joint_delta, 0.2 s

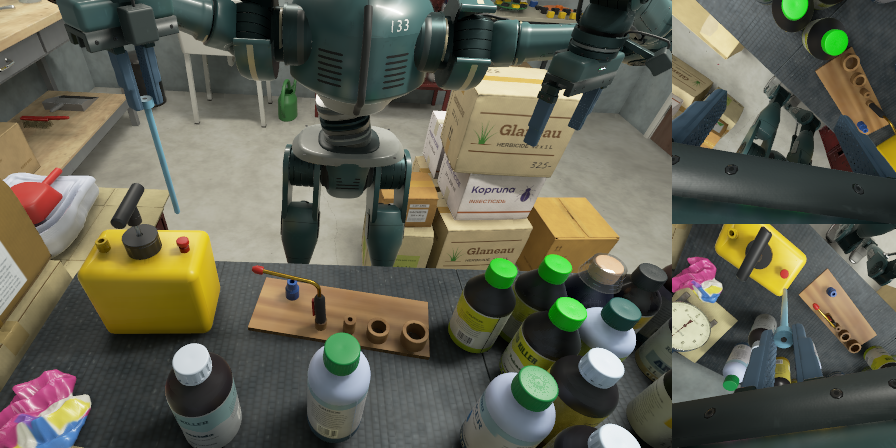R joints 131 59 -101 98 -65 111 -9, 407 -312 498, 0 0 -100, -77 64 0, 18. L joints 121 73 -90 122 -66 110 -96, 327 307 438, 1 0 -100, 52 -85 0, 110. Torso joints 444. Base. Camera 908 -79 731, -75 5 -66, 1 100 6

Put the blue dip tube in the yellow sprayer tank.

R595524407445502525364482 L499500500501499499500500 T501 B500500500
